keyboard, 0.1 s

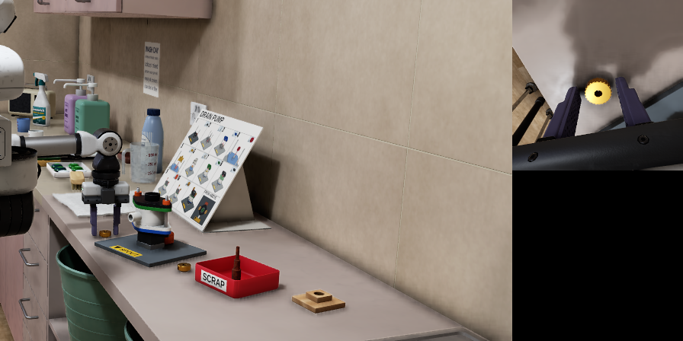R -351 504 1833, 1 100 0, 94 -1 34, 43. Base. Camera 1434, 1 18 98, 100 -6 0

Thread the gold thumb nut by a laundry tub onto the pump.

> a1 f1 x40
